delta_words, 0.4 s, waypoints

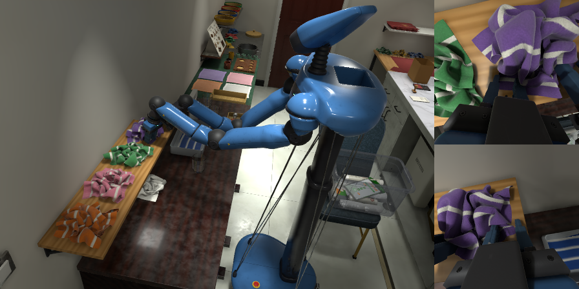R -253 937 1498, -68 72 12, 17 -1 99, 36. L -267 940 1362, -21 97 13, 54 0 84, 31. Base. Camera 1247, 4 57 82, 100 -7 0

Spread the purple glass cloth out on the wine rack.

R right 2 down 4 tipaway 0 close 1 L down 4 away 2 ccw 1 open 1 B500500500
